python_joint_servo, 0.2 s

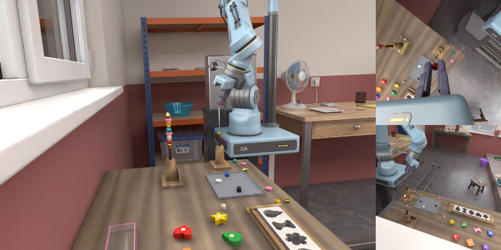R joints 45 16 31 117 -55 78 -65, 389 -193 233, -28 -31 -91, -74 67 0, 12. Torso joints 497. Camera 1278 -432 330, -97 13 -19, 14 99 -4
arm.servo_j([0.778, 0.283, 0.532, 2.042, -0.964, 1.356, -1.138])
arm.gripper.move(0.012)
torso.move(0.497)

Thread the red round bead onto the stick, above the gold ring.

arm.servo_j([0.793, 0.281, 0.525, 2.062, -0.963, 1.327, -1.135])
arm.gripper.move(0.000)
